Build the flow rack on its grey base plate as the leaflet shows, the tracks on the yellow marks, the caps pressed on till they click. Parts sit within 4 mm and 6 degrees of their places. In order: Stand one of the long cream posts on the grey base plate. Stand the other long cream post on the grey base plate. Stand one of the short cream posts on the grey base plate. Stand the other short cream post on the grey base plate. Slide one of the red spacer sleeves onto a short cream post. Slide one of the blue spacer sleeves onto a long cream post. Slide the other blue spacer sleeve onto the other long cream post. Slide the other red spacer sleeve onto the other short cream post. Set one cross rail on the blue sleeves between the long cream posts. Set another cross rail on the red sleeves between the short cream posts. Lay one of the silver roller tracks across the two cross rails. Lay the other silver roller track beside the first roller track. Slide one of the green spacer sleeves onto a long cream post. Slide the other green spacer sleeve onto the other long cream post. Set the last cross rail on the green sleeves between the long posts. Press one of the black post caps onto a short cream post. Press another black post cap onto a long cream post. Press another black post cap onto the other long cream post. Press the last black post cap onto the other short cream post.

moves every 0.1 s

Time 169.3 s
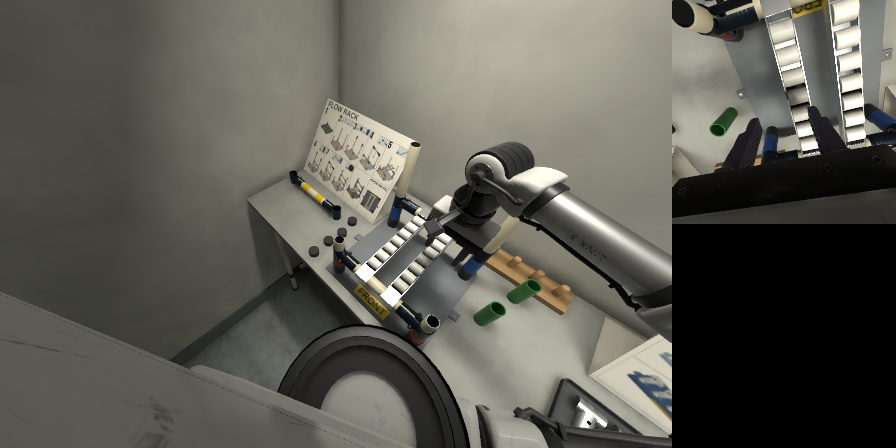C551 R561604321499600499436501577056e592553238

R533469477491507511500
R538477475491508512500e493491479
R541486473491508512500e492488480
R542494472491507512500e493491483
R541503473492508512500e494491488
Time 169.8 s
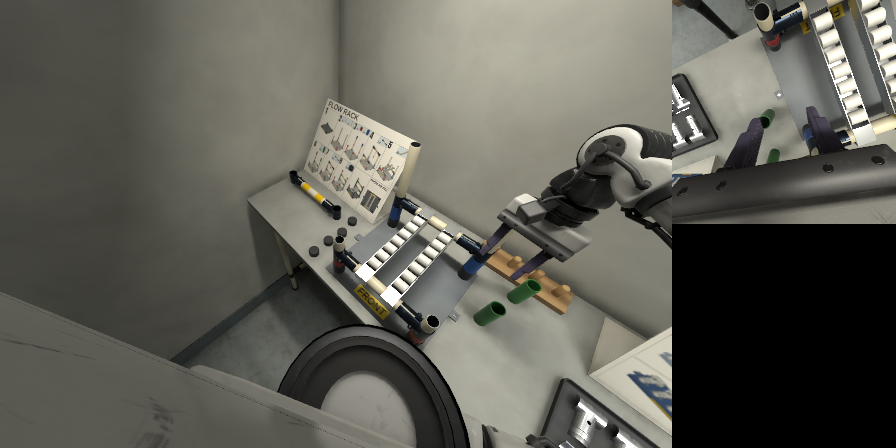C551 R582595307476596485447500585054e588549227

R539511475492508513500e497497492
R531522479492508513500e501503500
R522533484492508514500e504509505
R512541491493508513500e506515507
R504545496494508512500e507514512
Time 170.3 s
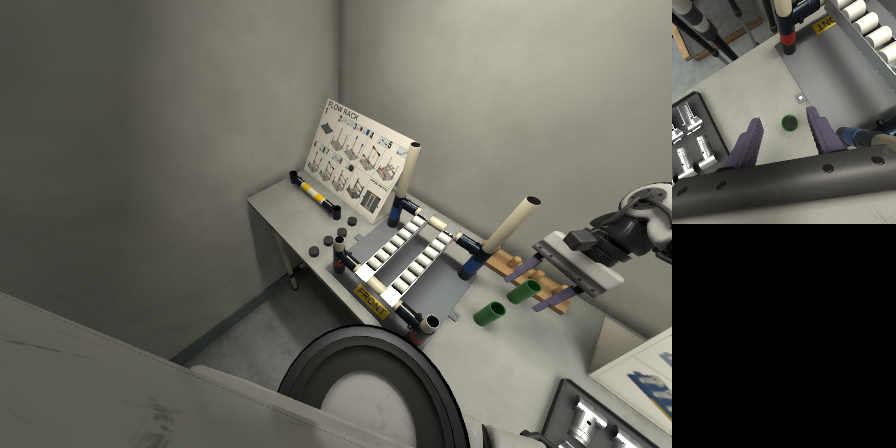C551 R594611299450584479461500592054e589552227

R499540498496506510500e506514510
R499529499497504507500e505514508
R499516500
hold
hold
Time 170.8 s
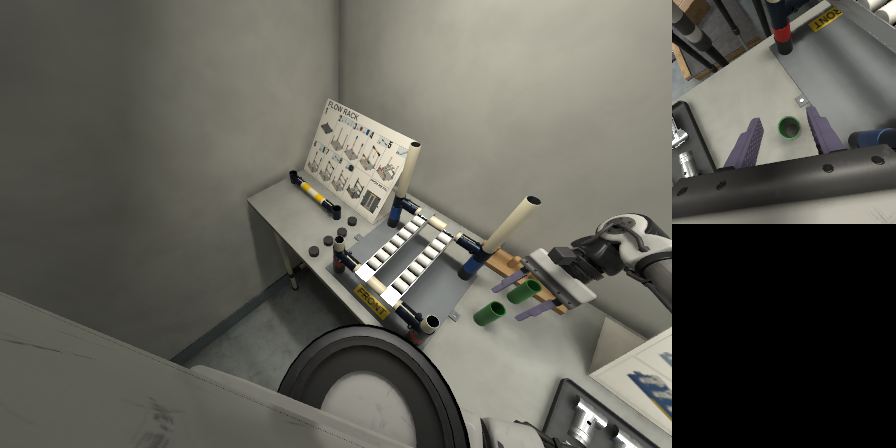C551 R593621299441578479466500594054e591557230

hold
R500511500
R500523501
R499528501
R500527500
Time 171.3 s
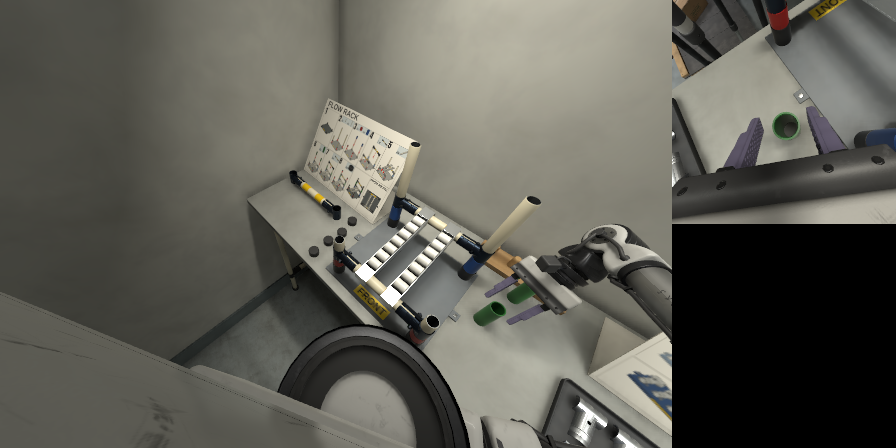C551 R593630299442578479465500594054e592562231

R500524500
R500520500
R500512500
hold
hold
R500500500500500500468
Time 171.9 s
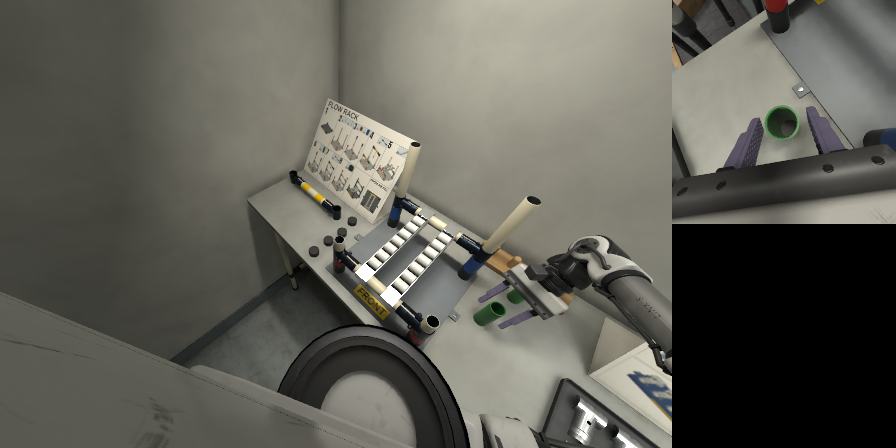C551 R593637299442578479466500594054e593566232

hold
hold
hold
hold
hold
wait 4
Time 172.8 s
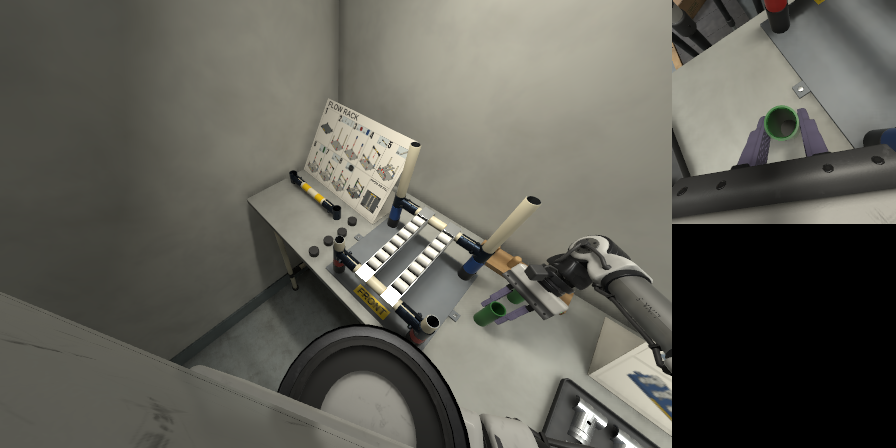C551 R593637299442578479465500594033e593567232

R500485500
R500469501500501500500
R500457502500504500500e496476495
R499452504500507500500e494471494
R499448506500510500500
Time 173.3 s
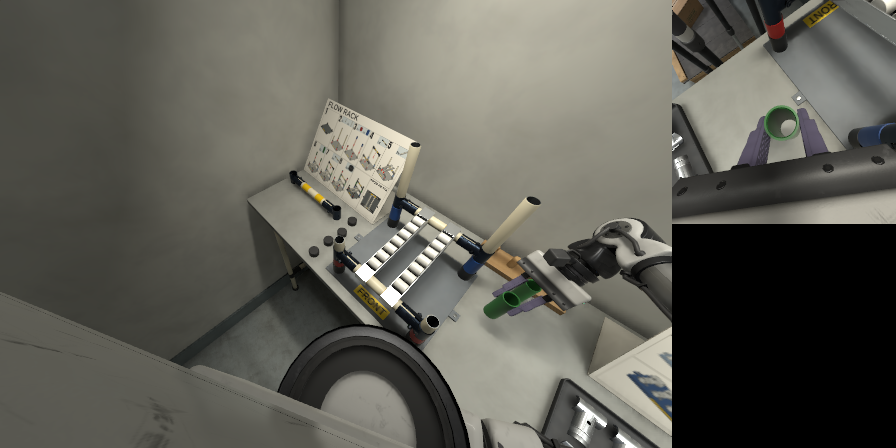C551 R593621300441579482471500596033e591557230

R499447508500512501500
R500446508500513501500
R500446508500513501500e491472497
R499446508500513500500e490472497
R499446509500513500500e490475498
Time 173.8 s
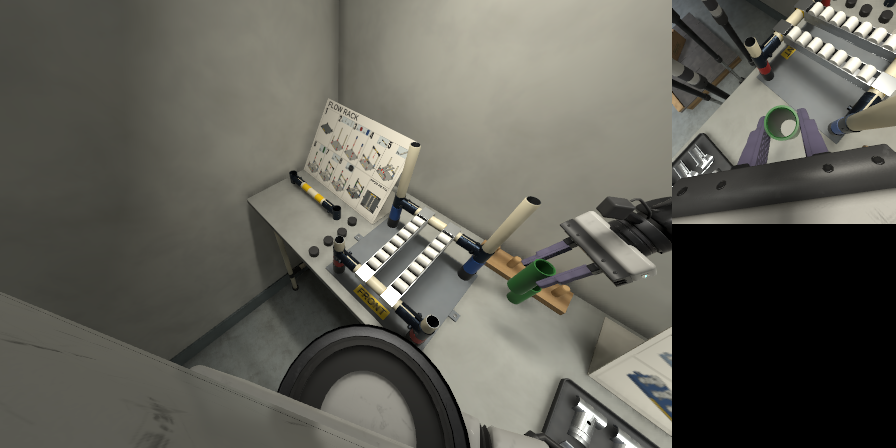C551 R593595303438579494491500600033e586543227

R500446509500512501500e494487498
R500446509500512501500e497495498
R500447508500513501500e499497500
R500448508500513500500e500498502
R500452510500512500500e501497507
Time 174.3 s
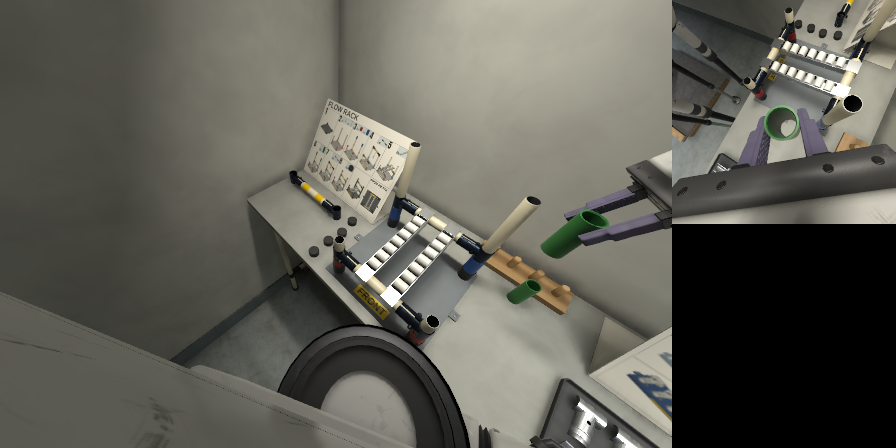C551 R593563308439579510517500599033e584538227

R501460515500511500500e502498511
R501474526500511501500e504498518
R501488537501511501500e507502524
R500498543501510500500e509508527
R501503541500509500500
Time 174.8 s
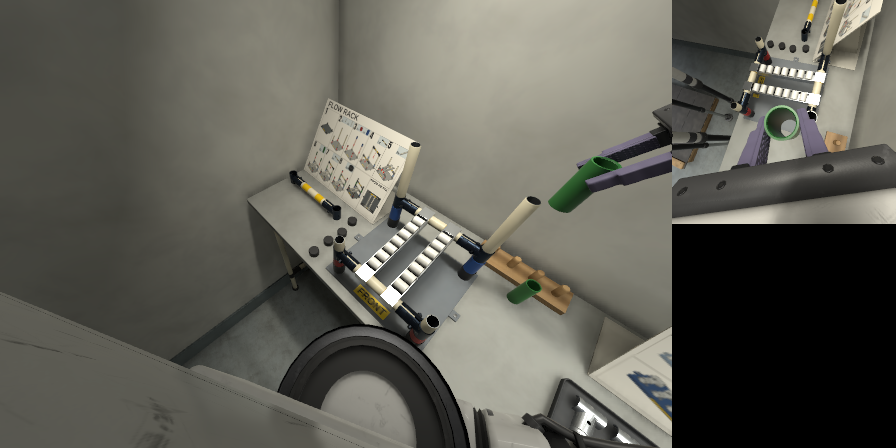C551 R593551323442578522536500593033e587538237

R501510528500507500500
R500515515
R500512505
R500505501
hold
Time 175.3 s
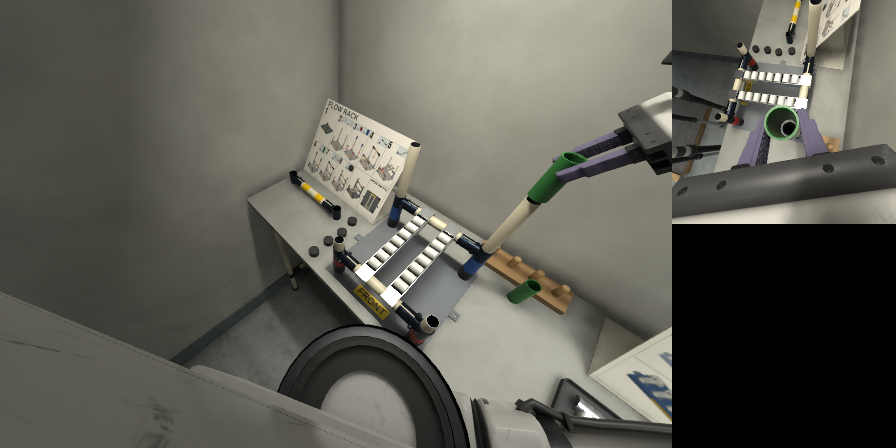C551 R593556332444578526542500591033e588541241

hold
hold
R500502500
R500504500
R499505500500500499500
R499505500
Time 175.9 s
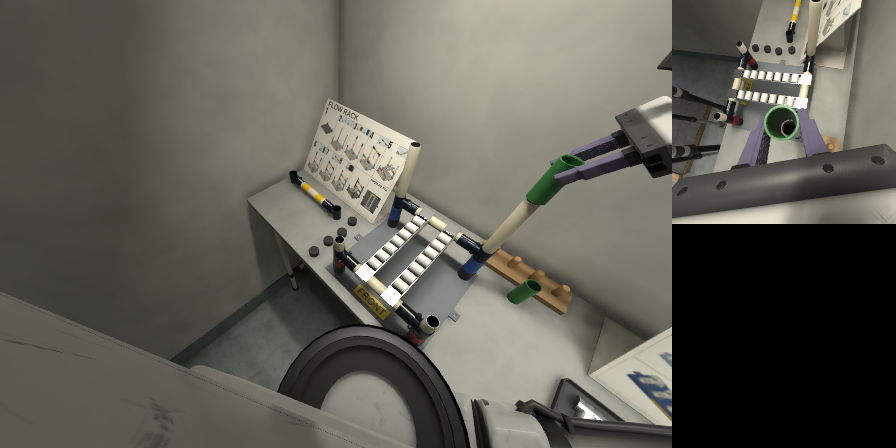C551 R593557332444579526542500591033e588542240

R500505500
R500505500
R500505500
R500504500
R500503500
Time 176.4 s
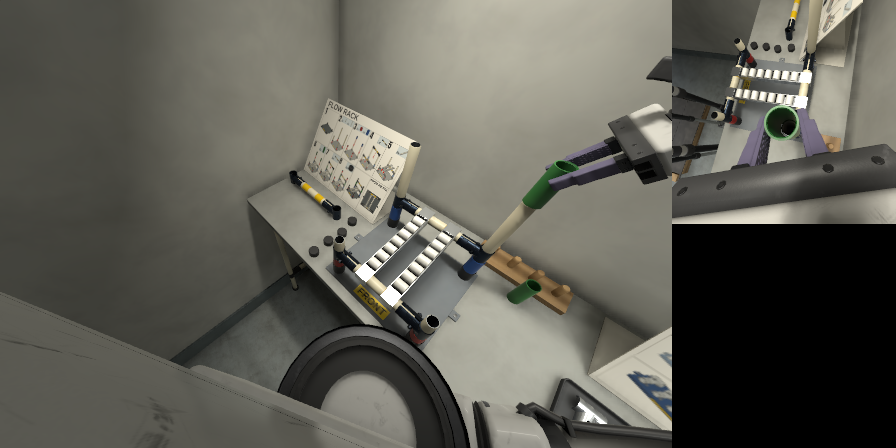C551 R593560332444579526542500591033e589543240

hold
hold
hold
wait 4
R499513500
R499527501e503511494
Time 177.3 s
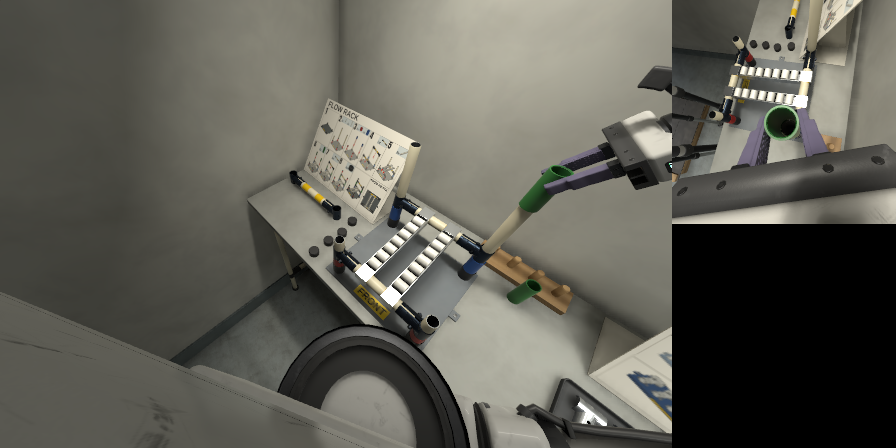C551 R593564332444579526542500591033e589544239

R500538501e504516492
R501543500e504519491
R501545499e504521491
R501545500
R500545500500501500500
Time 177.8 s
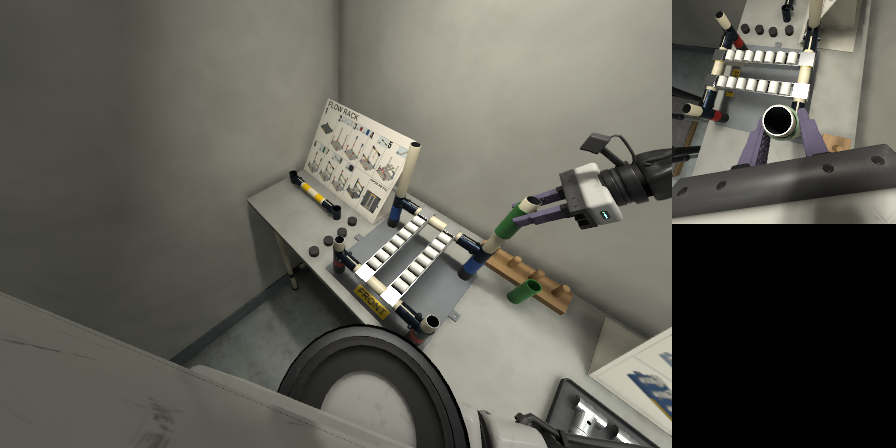C551 R593584332444579526542500591033e591554235

R500543500
R500535499
R500525500
R500513500
hold
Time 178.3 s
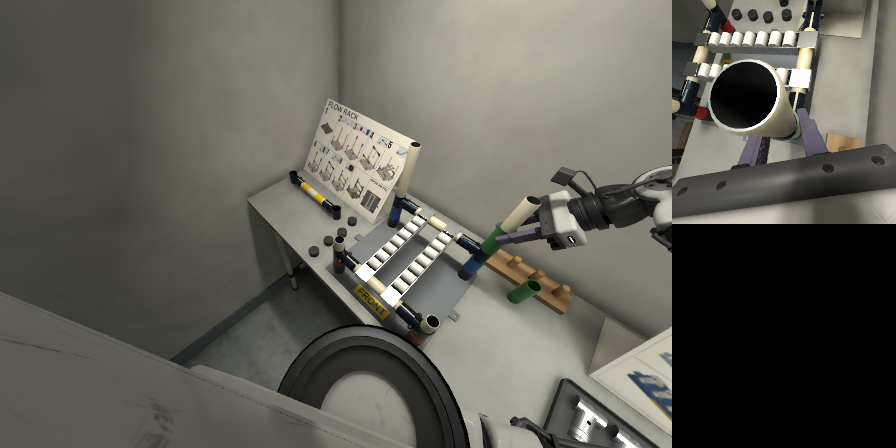C551 R593600332444579526542500591033e592563233

R500501500
hold
R500501500500500500520
hold
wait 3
R500500500
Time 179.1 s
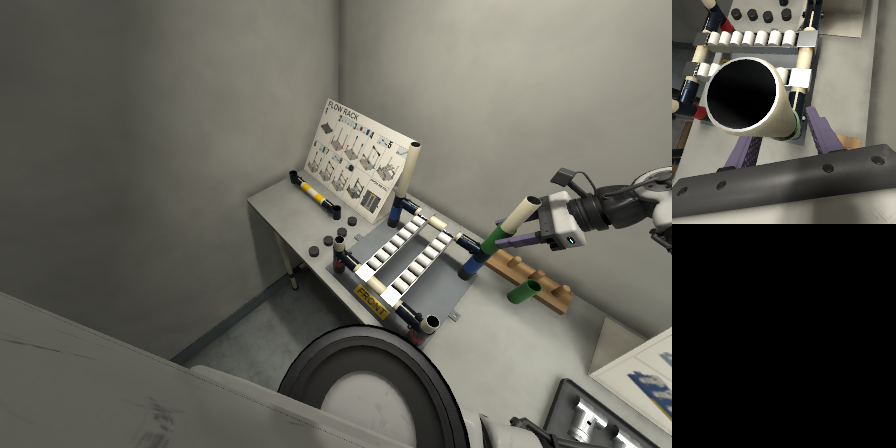C551 R593601332444579526542500591053e592563233

hold
hold
R507490497
R515479493
R520473491e498484502
R521476490500499500500
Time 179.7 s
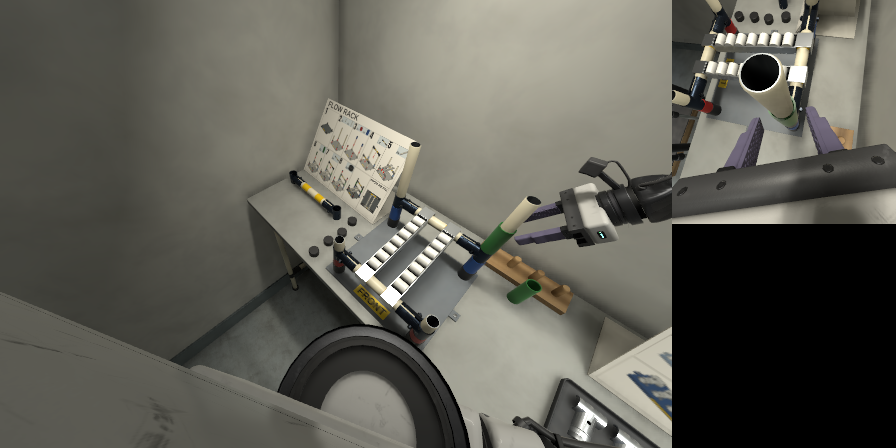C551 R600592329444579526542500591053e592559233

R520488489499496500500
R519504489499494500500
R520521488500491500500
R521533486500488500500
R522539485500487500500
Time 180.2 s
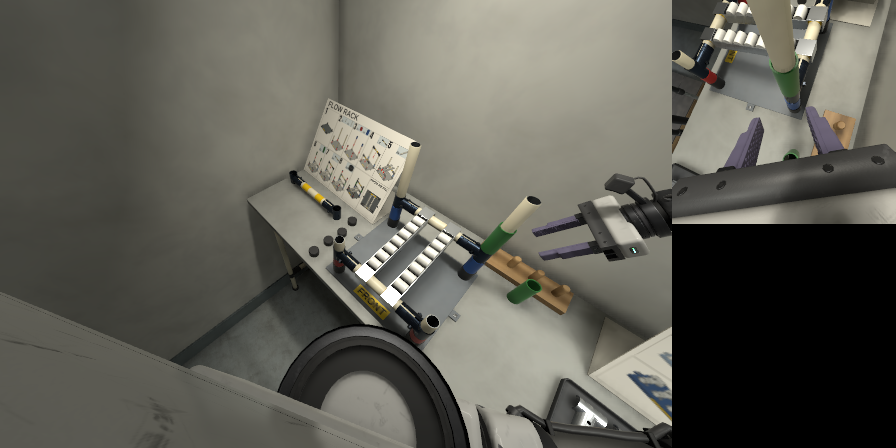C551 R611600322441579517528500596053e593562238

R523541484499487500500
R523540484499486500500e503516519
R522538485500487500500e503505521
R518531488500490500500e501501517
R513522491500492499500e501506513
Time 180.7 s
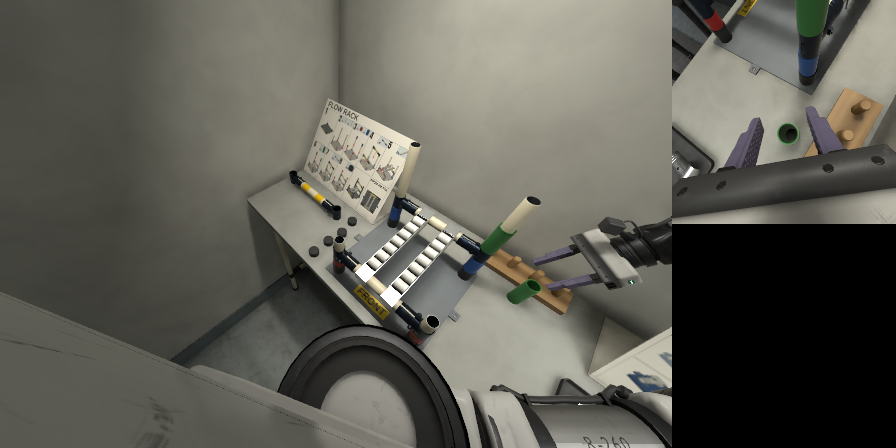C551 R621619315437578504506500600053e595569247

R507512495e501506507
hold
hold
hold
R500512501
R500523501
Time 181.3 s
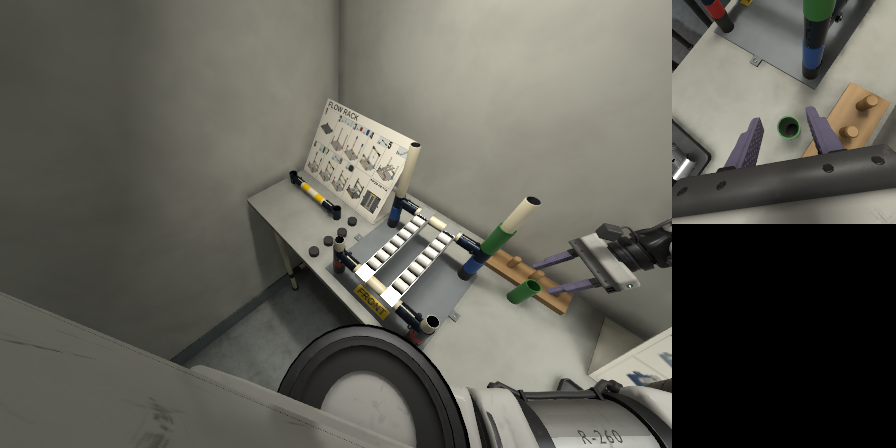C551 R623623314438578502504500600053e595571249

R500528500
R500526500
R500524500
R500520500
R500512500
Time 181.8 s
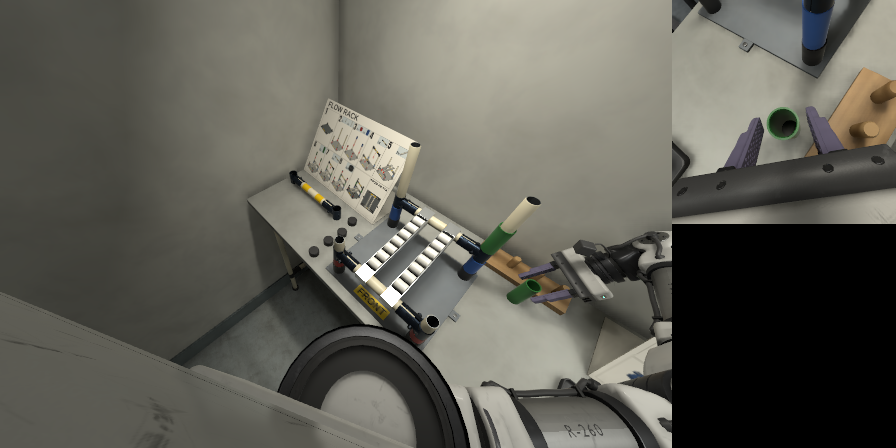C551 R623636314438578502504500600053e595578250

R500504500
hold
R500500500500500499469
hold
hold
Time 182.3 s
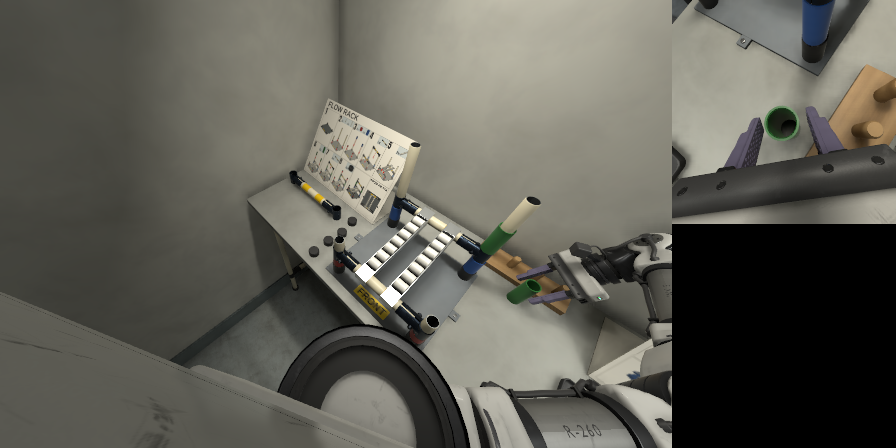C551 R623637314439579502504500600052e595579250

hold
hold
hold
hold
hold
R500486500
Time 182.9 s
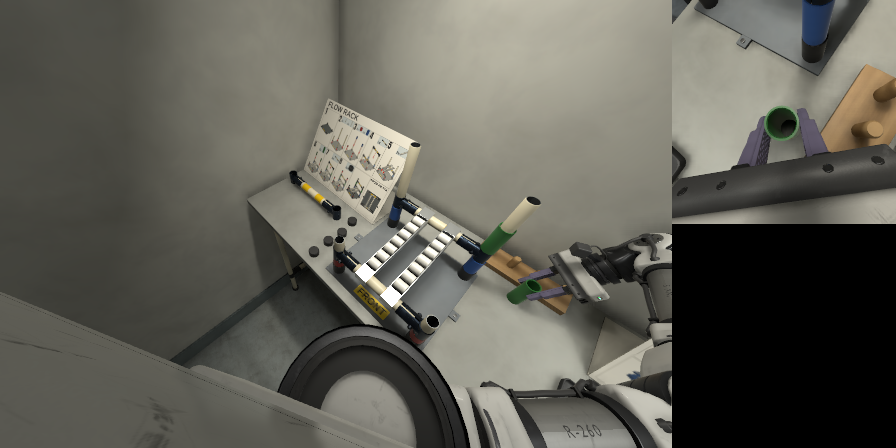C551 R623637314439579502504500600033e595579250

R500470500500501500500
R500458500500504500500
R500453501500507501500
R501449502500511501500e499474490
R500447502500513501500e497470487
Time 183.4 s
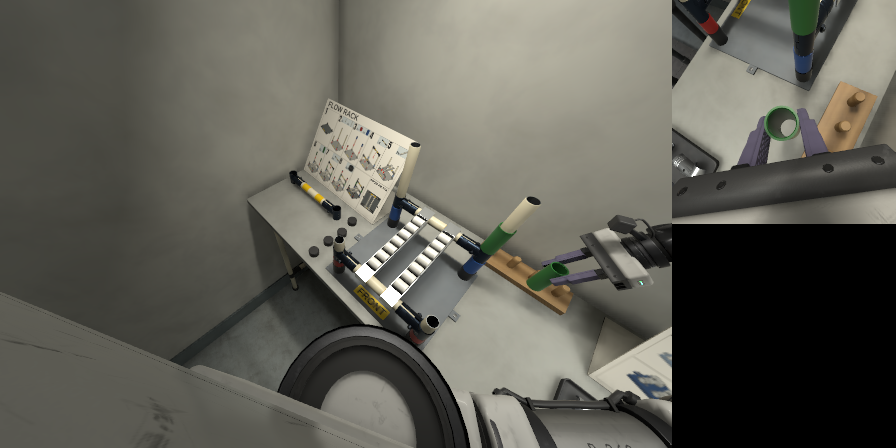C551 R623613315439579510516500599033e595568246

R500446502500513500500e496473487
R501446502500514500500e496475489
R501447502500514501500e495475491
R501447502500514501500
R500447503500514500500
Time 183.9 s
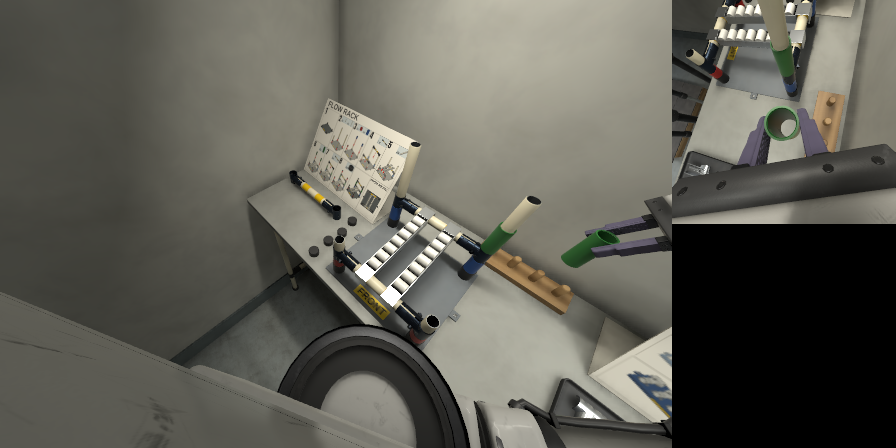C551 R623584316444579525541501591033e592554240

R499447504500514500500
R496448507500515500500
R492450511500516500500e489471493
R484455517500517500500e488473489
R476461523501518500500e491484486
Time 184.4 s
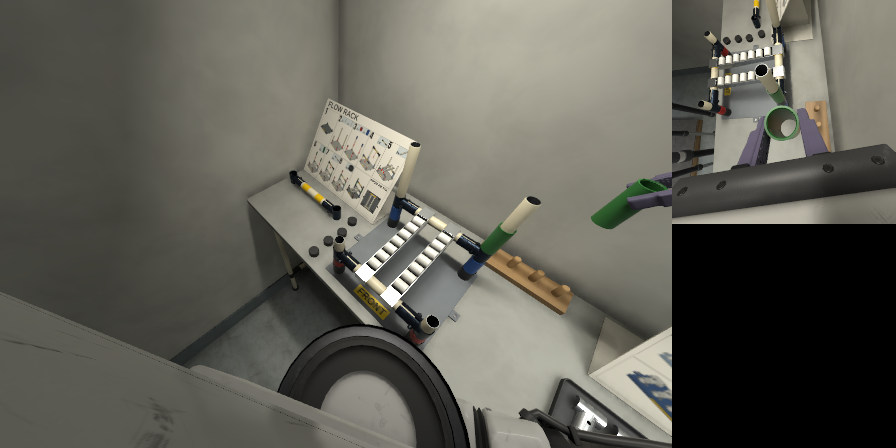C551 R618558322454579539566501575033e587539236

R470472529501518500500e495495487
R466482532500517501500e497500490
R462490534500516501500e500503494
R461496535501515500500e503506498
R461499535501514500500e503505502
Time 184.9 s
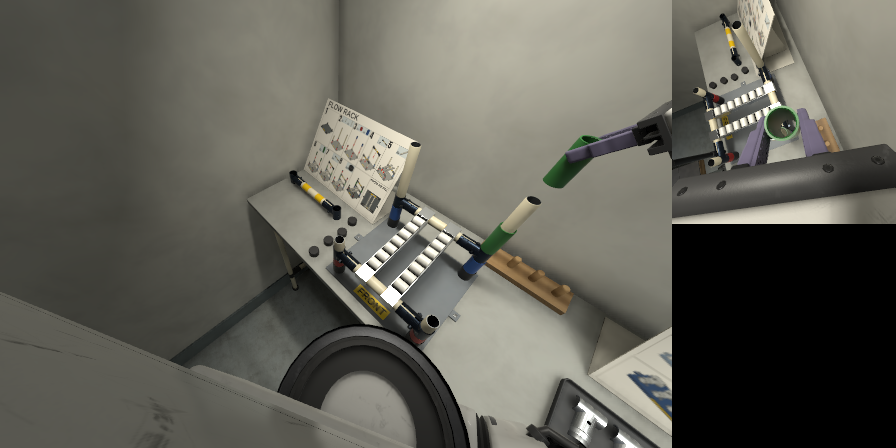C551 R601551338466579551584501554033e586539232

R461500535500513500500e502501507
R460500536500513500500e502499512
R461500535500514500500e503500516
R461499535501514500500e503500520
R461500535501514500500e504501527
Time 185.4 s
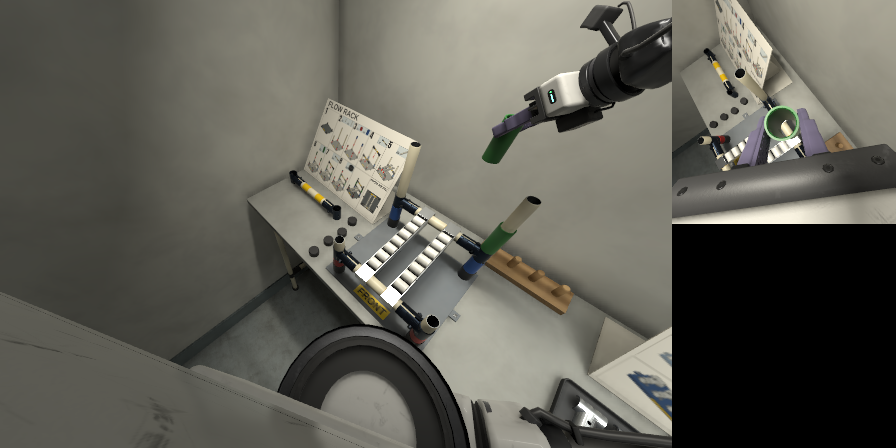C551 R578551358482579558596500529033e587538239

R461500535500514500500e503499531
R461500534500514500500e502499537
R461499534500514500500e500500541
R462500533500513500500e497499544
R465501530500512500500e495500543
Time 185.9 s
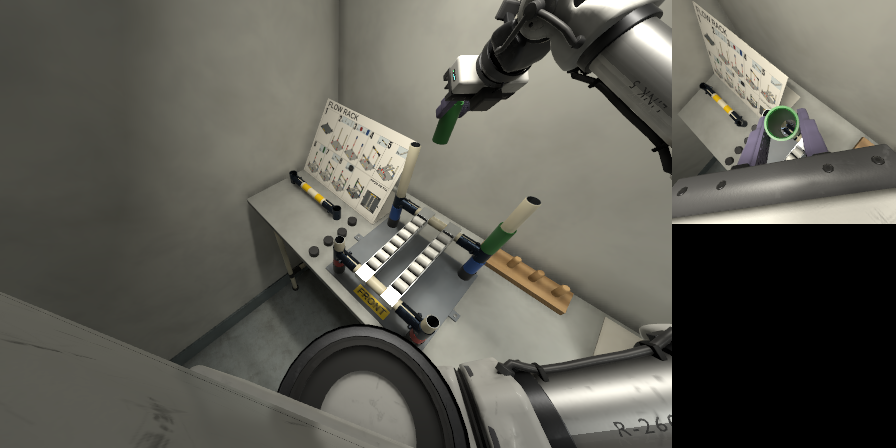C551 R558551376497580560600500505033e588538260

R470503526501511500500e495504539
R481510517501507500500e498507525
R491515508500503500500
R497511502
R499504500
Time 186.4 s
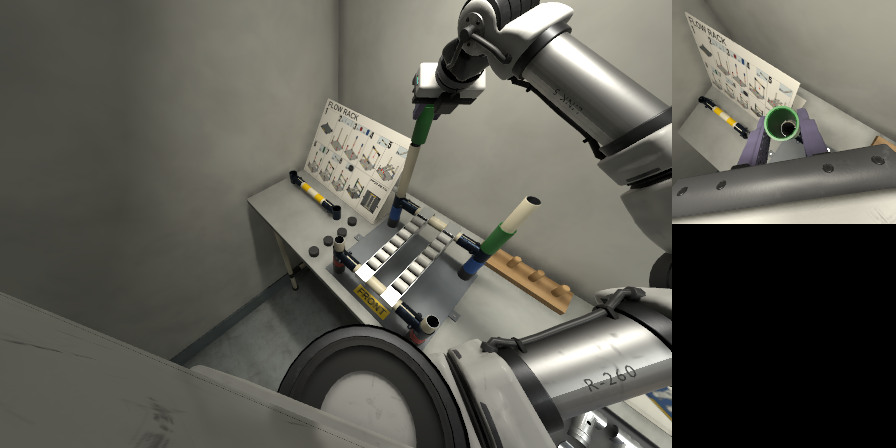C551 R550556383503580560600500496033e586540271

hold
R500500500
R500500500
R499502500
R499504500
R499505500500501500500
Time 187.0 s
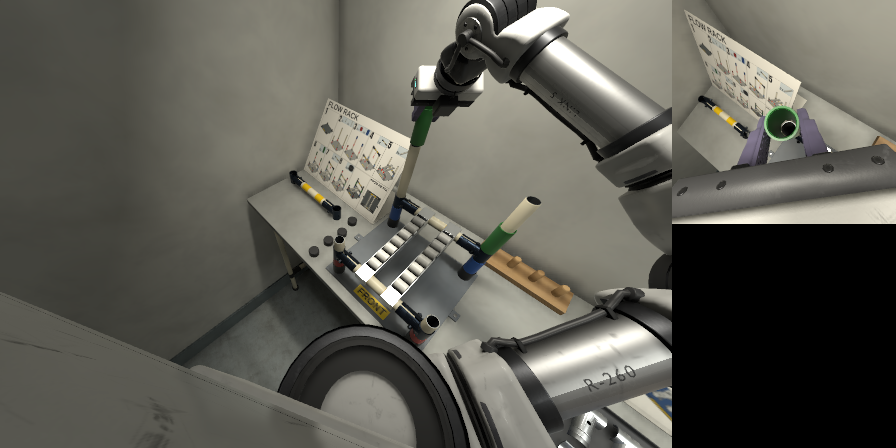C551 R550557383502580560600500496033e587541271

R499505499
R499505499
R500505500
R500505500
R500505500
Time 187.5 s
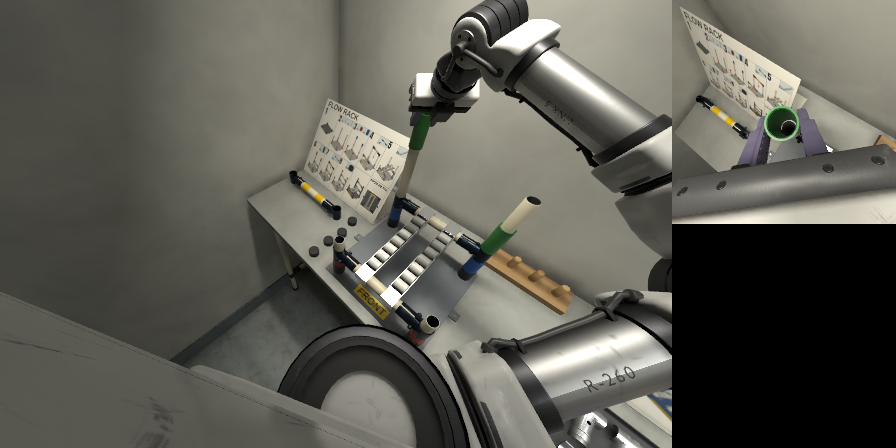C551 R550560383503580560600500495033e587541271

R500503500
hold
hold
R500513500
R500527500
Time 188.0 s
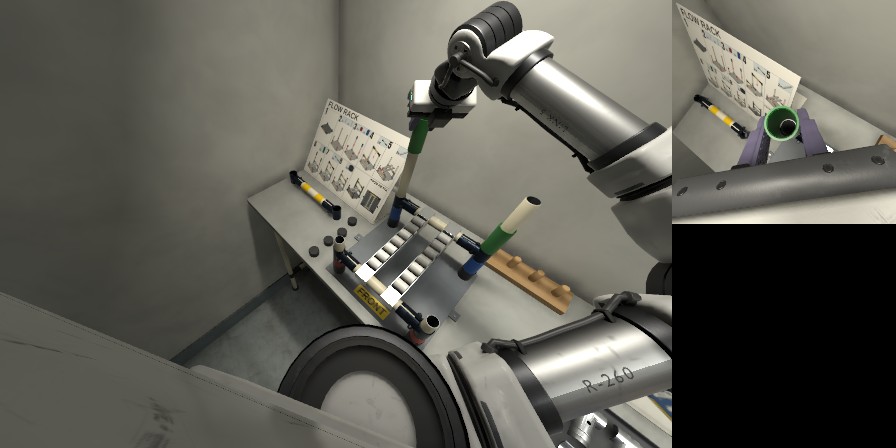C551 R550562383503580560600500495033e588543271

R500538500
R500543500
R500545500
R500545500
R499545499
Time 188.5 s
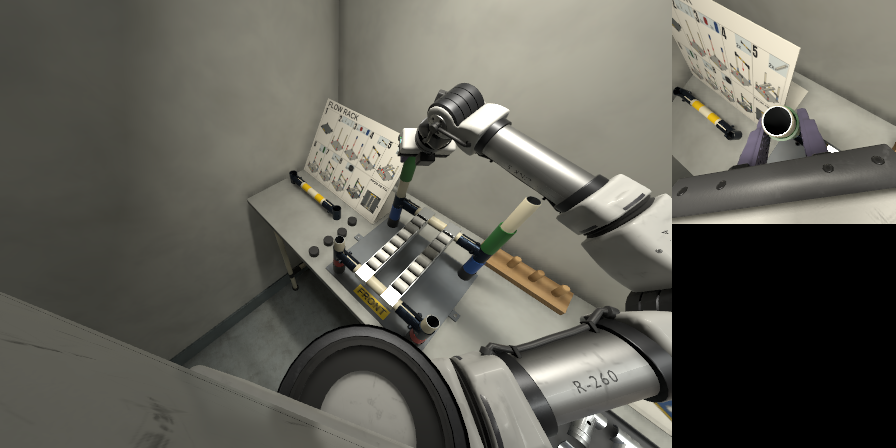C551 R550587383503580560600500495033e591552269

R499544499
R500535500
R500525500500499500500
R500513499
hold
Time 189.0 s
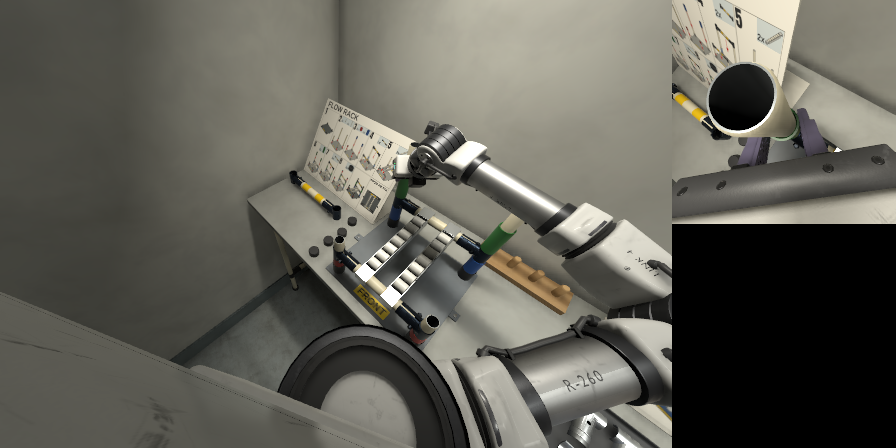C551 R550601383503579561600500496033e592560268

R500502500
hold
R500500500500500500500
hold
hold
hold
R500500500500500500520
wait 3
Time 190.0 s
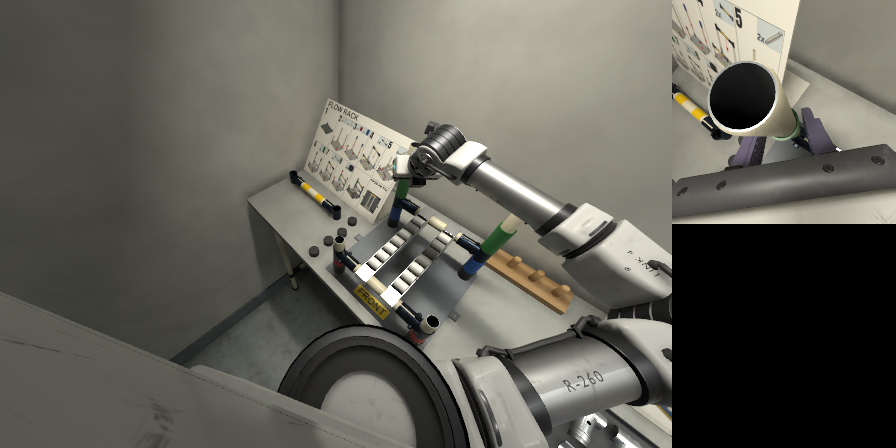C551 R550601382503579561600500496050e593560268

hold
hold
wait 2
R500489491499500500500
R499478481
R498473475
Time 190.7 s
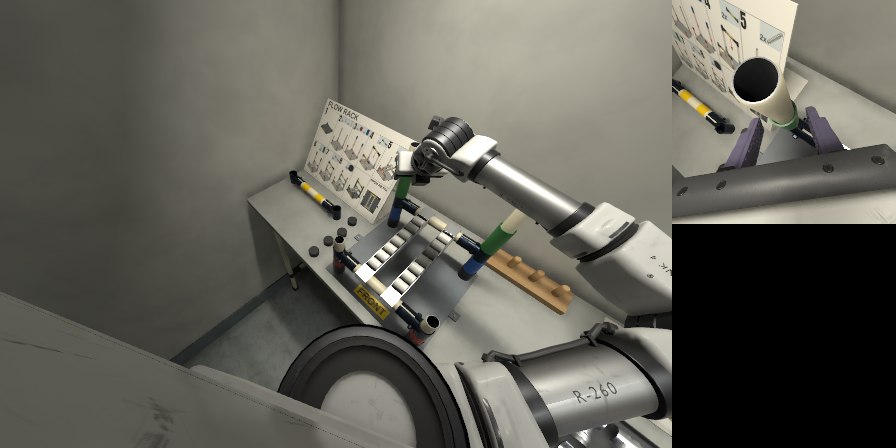C551 R549596378503580560600500496053e593558265

R497478474499499500496
R493496475496496501500
R487516475494494500500
R481532474493491500500
R475539475491489500500
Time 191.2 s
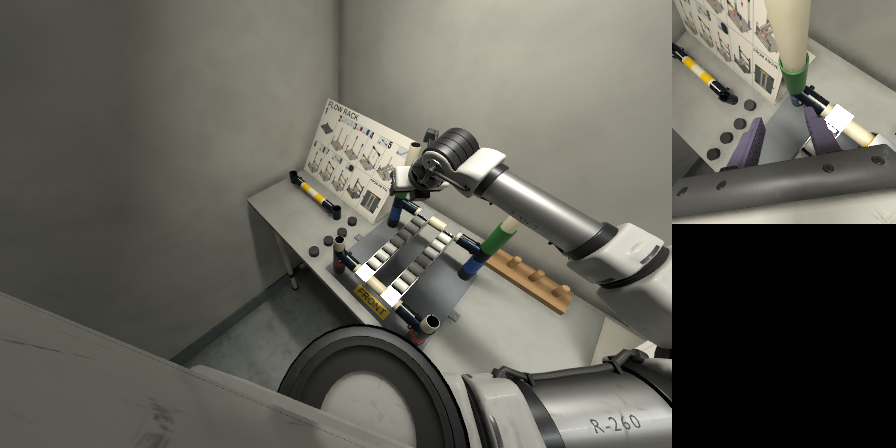C551 R544598365498584554600500504049e593557257

R467535485490489500500
R460527498489488499500
R455516512490488498500
R453507522490489498500
R452502528491489497500
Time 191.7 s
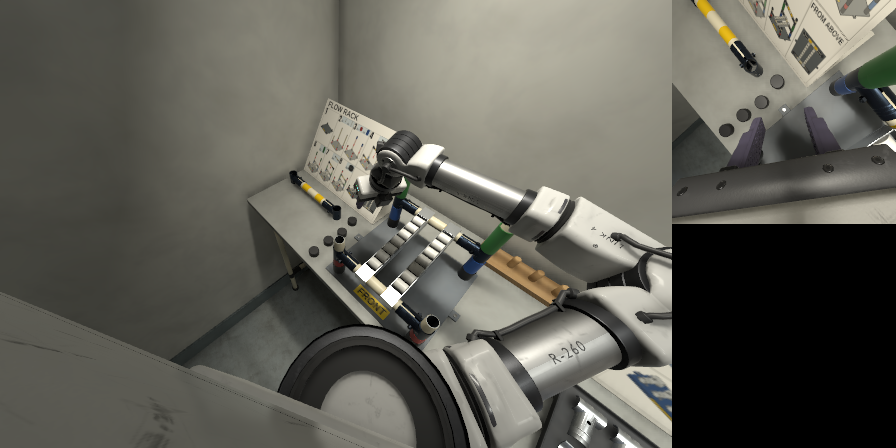C551 R523610366490593537597501525049e590557277

R453502529491489497500
R455504531492489497500
R457507532492490497500
R460512535492489496500
R464516537492489496500
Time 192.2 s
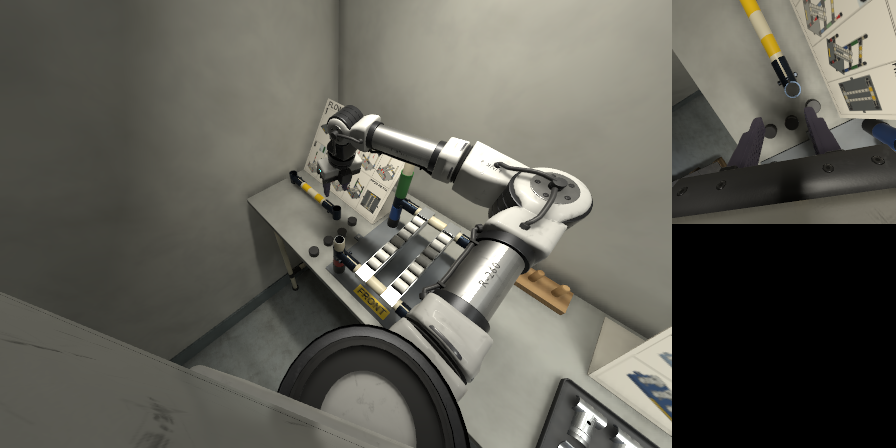C551 R497614385490598517589501546049e571555310

R468521538492489496500
R472525539492489495500
R478529540493489494500
R483530539494490495500
R488526532495492496500
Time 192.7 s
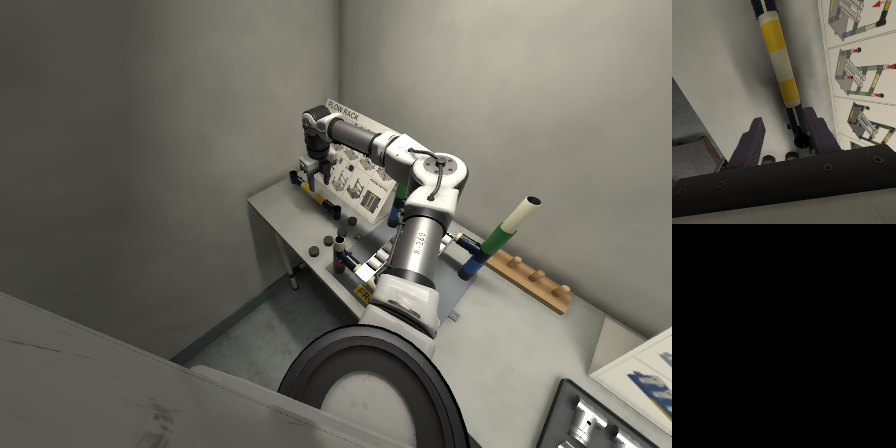C551 R485628405497600501578502563049e544563332

R492520524497494497500
R497511514499496498500
hold
hold
hold
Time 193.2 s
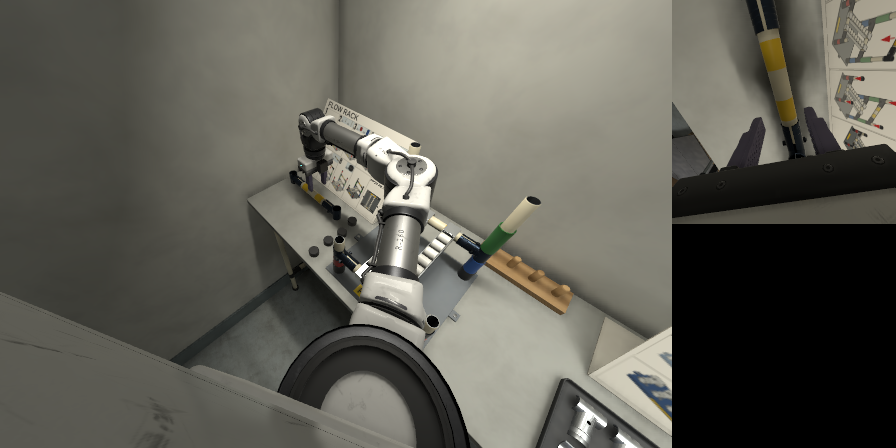C551 R483632410499600499575502566049e535567337

R496508506
R491517511
R489524512500500499500
R491526511
R494524508501500500500
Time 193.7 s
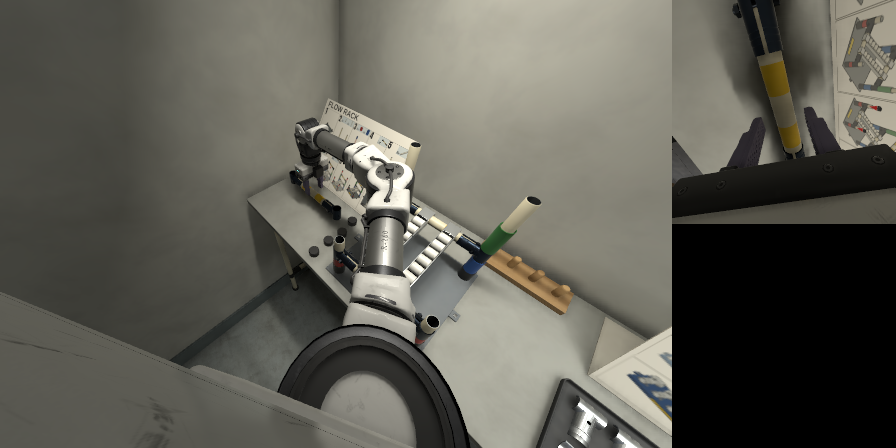C551 R479642415500600499575501566049e527572339

R497523504
R499520502
R499517500
R500510500
hold
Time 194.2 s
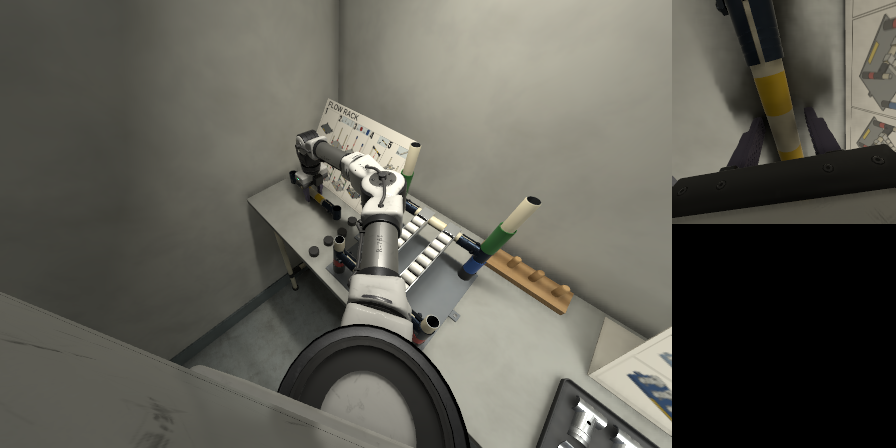C551 R478650416500600499575501566049e524577340

hold
R500500500500500500466
hold
hold
hold
hold
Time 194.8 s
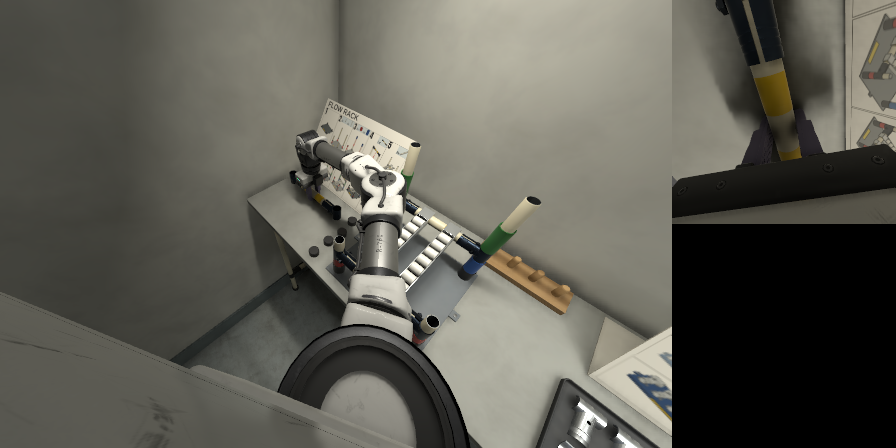C551 R478650416500600499575501566027e524577340

hold
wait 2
R500485500
R501469499
R503456496
R505452490
